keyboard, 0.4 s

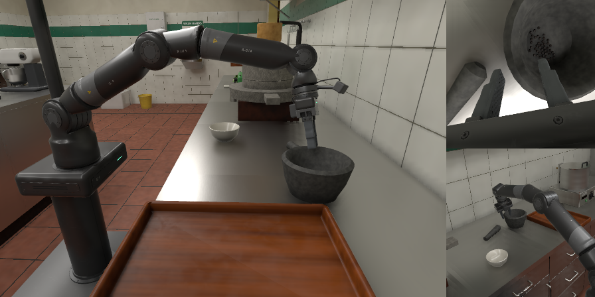R 239 255 659, 15 94 -31, -40 -23 -89, 46. Camera 1219, -1 37 93, 100 2 0

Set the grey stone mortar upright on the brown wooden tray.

> d11 f47 s16
